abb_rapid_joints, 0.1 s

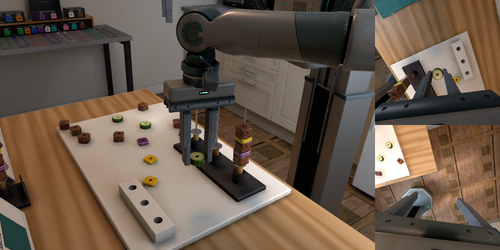R joints -19 128 24 123 -58 72 -130, 449 -369 294, 0 0 -100, -14 -99 0, 128. L joints 92 61 -93 103 -89 88 -48, 582 398 130, 1 0 -100, 100 1 1, 36. Torso joints 725. Base. Camera 775 935 496, -27 -85 -46, -95 30 1
T_ROB_R: MoveAbsJ [-18.6,128.2,24.1,123.0,-58.3,71.9,-129.9], vmax, fine, tool0;
T_ROB_R: g_MoveTo 128.0;
T_ROB_L: MoveAbsJ [92.5,61.2,-93.2,103.3,-89.5,88.3,-47.5], vmax, fine, tool0;
T_ROB_L: g_MoveTo 36.0;
Set_torso [724.6];
Set_base [0.0,0.0,0.0];

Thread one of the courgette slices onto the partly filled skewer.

T_ROB_R: MoveAbsJ [-18.4,128.3,24.3,122.8,-58.0,72.3,-130.1], vmax, fine, tool0;
T_ROB_L: MoveAbsJ [99.5,63.4,-91.4,108.6,-83.7,95.3,-44.2], vmax, fine, tool0;
T_ROB_L: g_MoveTo 34.5;
Set_torso [721.9];
Set_base [0.0,0.1,0.0];
